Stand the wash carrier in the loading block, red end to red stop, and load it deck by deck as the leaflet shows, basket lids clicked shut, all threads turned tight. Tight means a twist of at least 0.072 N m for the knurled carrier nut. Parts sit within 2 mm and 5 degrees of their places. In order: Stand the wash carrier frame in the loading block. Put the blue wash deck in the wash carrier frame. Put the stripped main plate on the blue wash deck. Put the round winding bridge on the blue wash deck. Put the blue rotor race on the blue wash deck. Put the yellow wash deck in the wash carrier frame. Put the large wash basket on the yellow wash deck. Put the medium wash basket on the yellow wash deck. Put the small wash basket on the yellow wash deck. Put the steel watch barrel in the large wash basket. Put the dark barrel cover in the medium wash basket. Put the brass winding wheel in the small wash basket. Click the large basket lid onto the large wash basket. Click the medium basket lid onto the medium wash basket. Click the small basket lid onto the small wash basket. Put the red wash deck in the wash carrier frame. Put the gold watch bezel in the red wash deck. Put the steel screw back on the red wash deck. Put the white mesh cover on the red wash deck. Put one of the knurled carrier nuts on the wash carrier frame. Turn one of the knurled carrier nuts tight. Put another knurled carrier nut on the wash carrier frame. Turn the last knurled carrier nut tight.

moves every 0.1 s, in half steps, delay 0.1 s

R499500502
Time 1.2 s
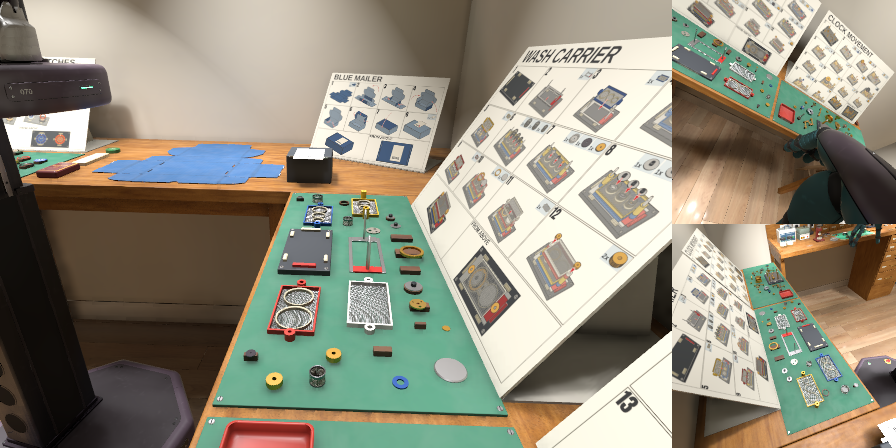C523 R393513335500600500597500476096t515488623i521606624m504606625r487607622l472604602e337400395

B505500500
B518499500
B534499500
R511502499 B545498500
B550498501
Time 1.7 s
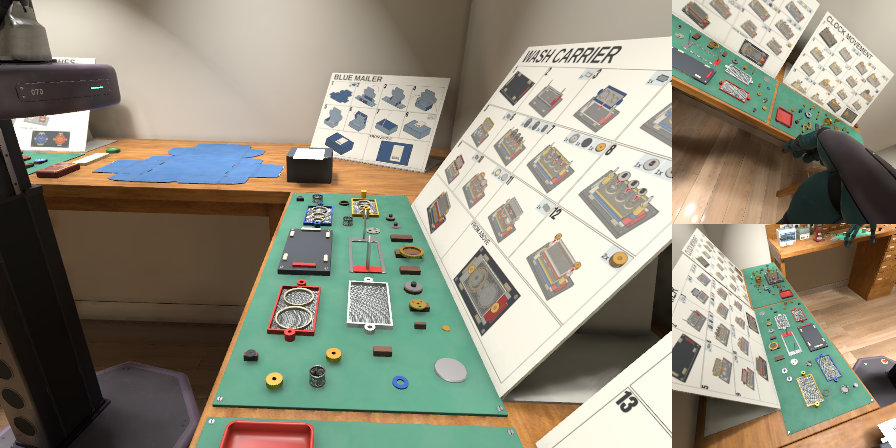C523 R401513333500600500597500476096t515488623i521606624m504606625r487607622l472604602e344400393

B547498501
B536498500
B519499500
hold
hold
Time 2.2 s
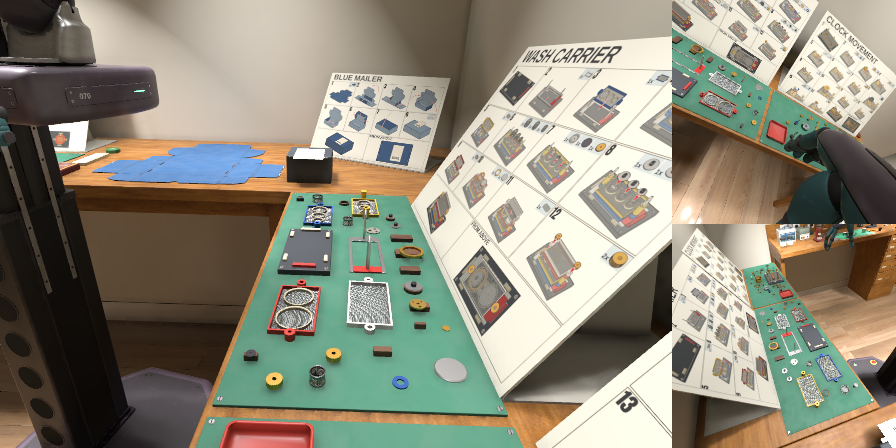C523 R421514327500600500597500476096t515488623i521606624m504606625r487607622l472604602e365400387

hold
hold
hold
hold
hold
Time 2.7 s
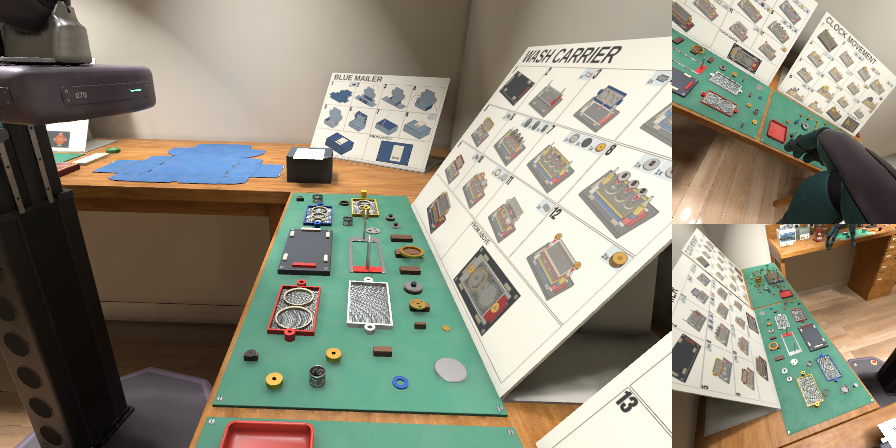C523 R420513327500600500597500476096t515488623i521606624m504606625r487607622l472604602e364400387

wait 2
Ri501500500r500492501l500499501
Ri502500500m501500500r500462496l502480507
Rm502500500r502437471l505448499
Ri502500500m502500500r502445450l507437472
Rr502472451l505457452
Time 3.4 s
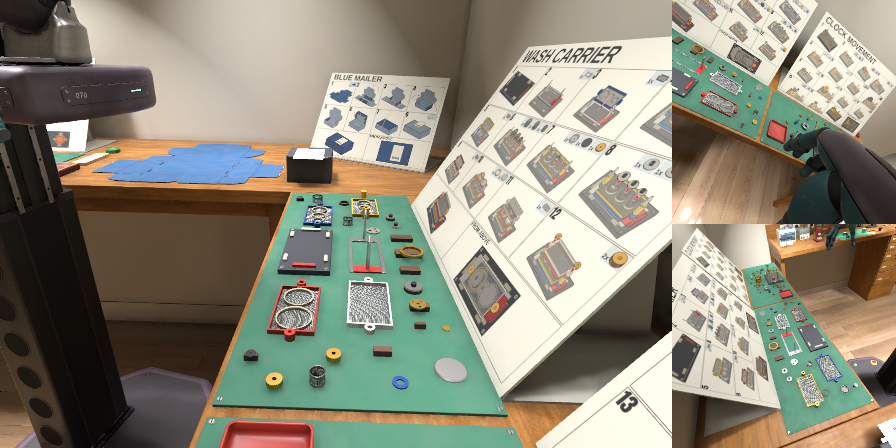C523 R420513327500600500597500476096t515488623i523605624m505606625r487568617l473582609e364400387

Rr501494472
Rl500500481
Rr500501497
R502498504t500511501i500485501m500488500r500501498l501500498
R509494508t500512501
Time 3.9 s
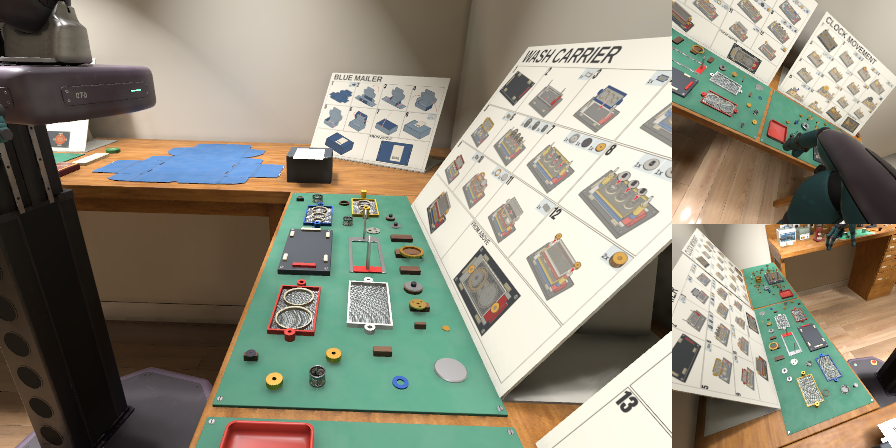C523 R420513327500600500597500476096t515488623i524605624m506606625r490540568l478539561e364400387

R523496519500498500500t500513501i500487500m500488500
R542506534500496500500t500512500i500490500m500488500
R564520548t500513500i500488500m500488500
R581530562500494500500t500512500i500495500m500488500
R592538571500494500500t500504500i500496500m500495500
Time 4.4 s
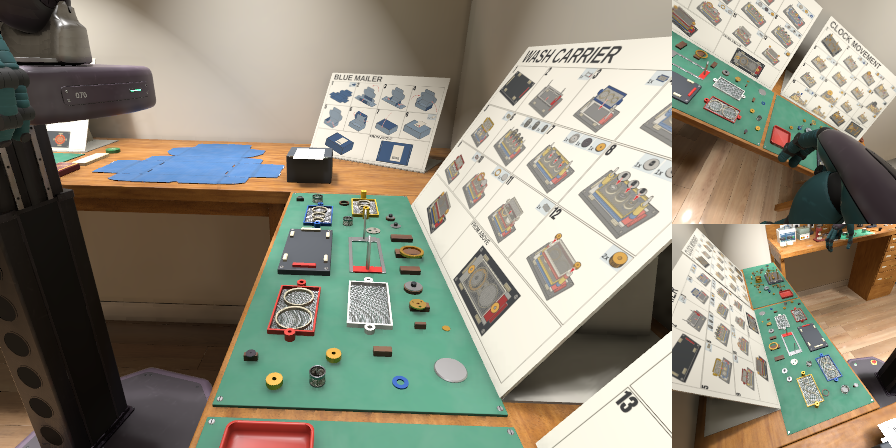C523 R426514332500600500597500477064t515507624i524584626m506587625r490540566l479539560e366400387

R596540575500492500500t500504500i500498500m500495500
R598544576t500502500m500498500l500500499
R599544574498494499500t501514498i499492499m500493498r500500498l500500498
R600544577498494499500t500505500i500497500m500497500r500500499l500500499
R600544577498492499500t500499500i500501500m500501500
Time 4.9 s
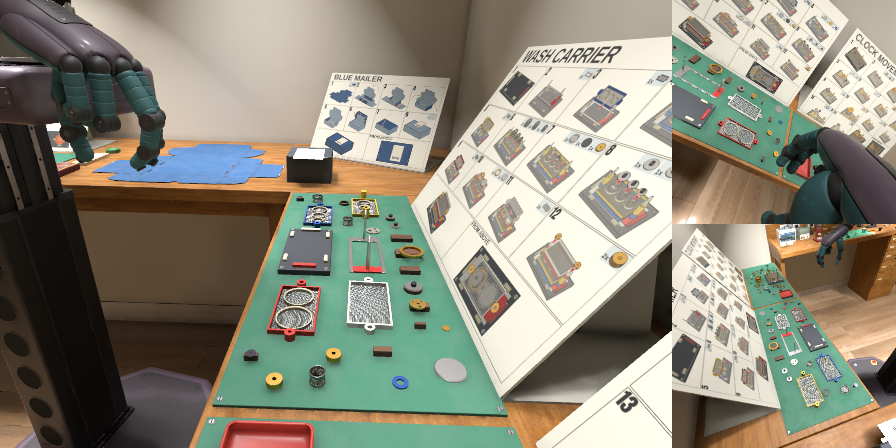C523 R447523347500600500598500482047t515516624i524578625m506578625r490540566l479539559e373403380

R600546577500492500500m500503501r500500501l500500501
R598546576500492500500
R596548575500494500500
R596548575498494499500
R596550575500494497500
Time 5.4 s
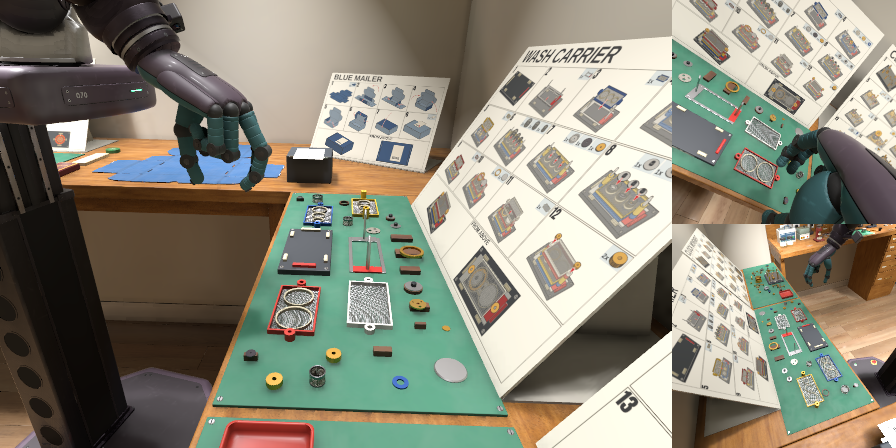C523 R468533363499600500599501487048t515515624i524579625m506579625r490540566l478539560e388411369

R596552575501494498500e596564464
R595554573500494500500e598566474
R593556572500492500500e602568484
R592558574498492499500
R592562571
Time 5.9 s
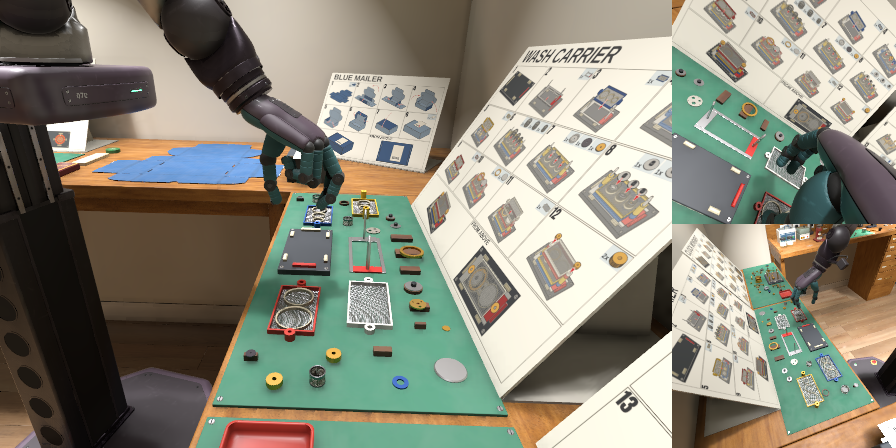C523 R489545378499600501600501492049t515515624i524579625m506579625r490540566l478539560e409424362

R589564568498494499500
R582568563
R572566558501494498500
R558564546
R541556533e546568501
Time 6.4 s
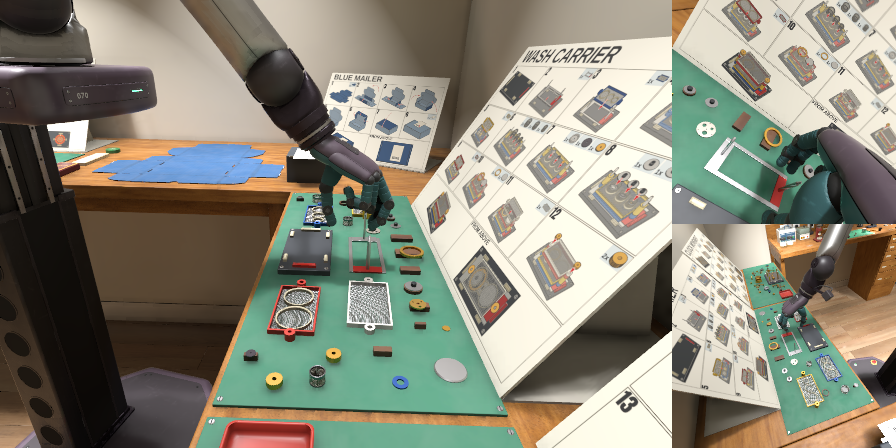C523 R508559392499600500600501496049t515515624i524579625m506579625r490540566l478539560e430439364

R522546520498498499500e528558494
R510532510
hold
hold
hold
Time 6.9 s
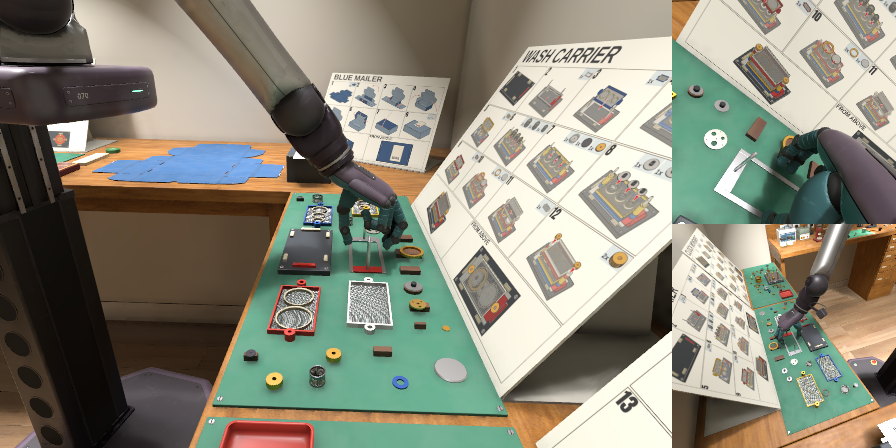C523 R514568397499600500600501498049t515515624i524579625m506579625r490540566l478539560e436450364

hold
hold
hold
R496498499
hold
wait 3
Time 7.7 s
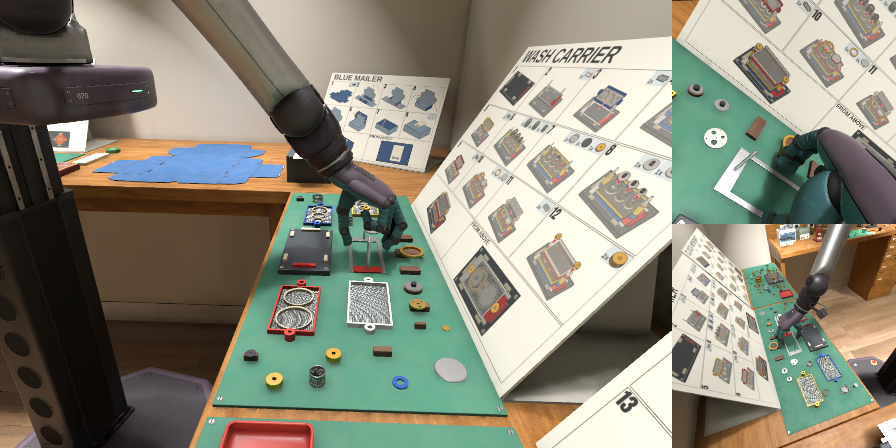C523 R514568396500600500600500498049t515515624i524579625m506579625r490540566l478539560e436450364

R497504500
R498512499
R497518497
R497518497
R498512499
R497506500
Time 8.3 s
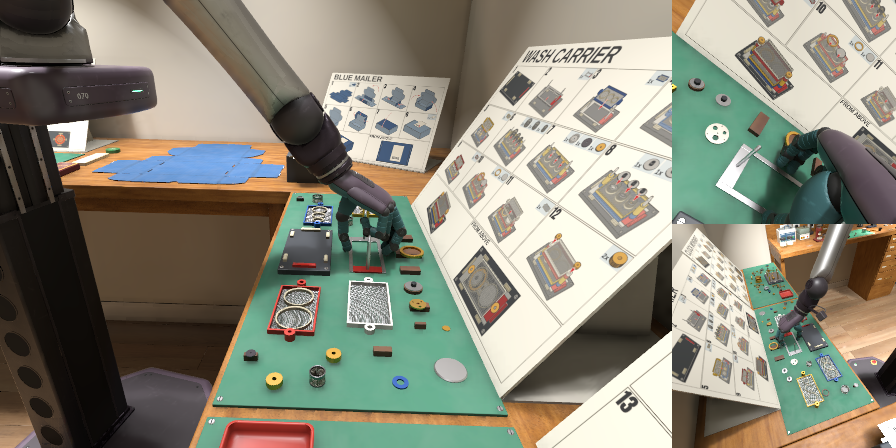C523 R513571396500600500600500498049t515515624i524579625m506579625r490540566l478539560e436453363

R497504500
hold
R499502502
hold
hold
R497500500m501500500
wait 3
R496502502i500499500
R496502502501500498500t500505500i500495500
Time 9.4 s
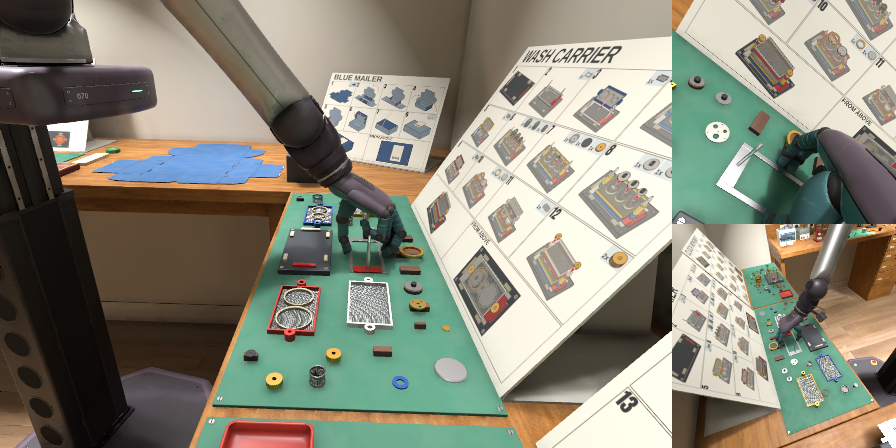C523 R514572396500600500600500498049t515515624i524579625m507579625r490540566l478539560e437454362

hold
Ri500501500
Rt500504500i500501500
Rt500504500
Rt500504500
Rt501503500i500498500m499498500
Rt501507499i500496499m499496499r500500498l501500498
Rr500500497
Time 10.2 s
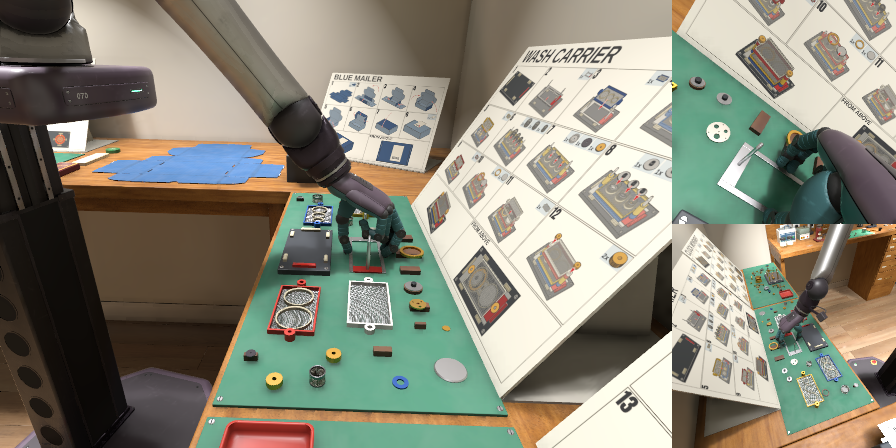C523 R513572396500600500600500498047t515517624i524579625m507579625r490540566l478539560e436454362

Rt501508499i500496500l501500497
Rt501507499i500497500m500496500r500500497
R499496502t501508499i500497500r500500497l500500497
R499490502t501509499i499496500m500495500
R499482502t501510498m500495499r500500497l500501498
